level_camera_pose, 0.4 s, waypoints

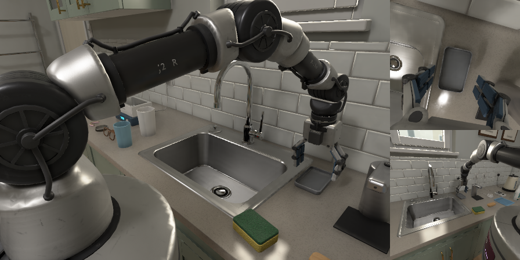R 355 410 637, 7 99 7, 68 0 -74, 100. Camera 1330, -2 39 92, 100 4 0
R589602409507599507568500426100

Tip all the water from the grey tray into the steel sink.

R588612410507599507568500427100
